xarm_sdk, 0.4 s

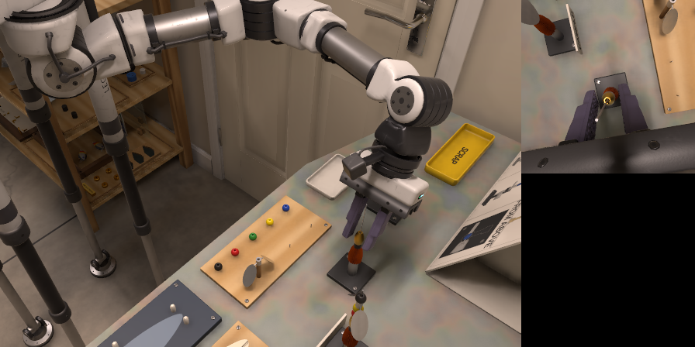R 790 25 100, -9 -38 -92, -98 21 1, 26. Camera 897 -448 702, -36 61 -71, 86 50 -1
arm.set_servo_cartesian([789.7, 25.4, 99.9, 179.6, -23.2, -101.9])
arm.set_gripper_position(201)

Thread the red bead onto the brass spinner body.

arm.set_servo_cartesian([791.2, 33.1, 118.1, 179.6, -23.1, -101.9])
